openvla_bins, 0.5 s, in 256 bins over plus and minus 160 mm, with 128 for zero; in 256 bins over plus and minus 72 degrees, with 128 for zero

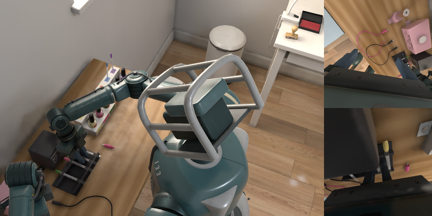R -290 182 1389, 27 70 66, 39 -71 59, 18. L -325 283 1022, -4 62 78, -42 -72 55, 110. Base. Camera 1234, 5 -62 -78

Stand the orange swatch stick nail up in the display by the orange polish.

128 128 128 127 129 128 14 128 128 128 128 128 128 255 128 128 128
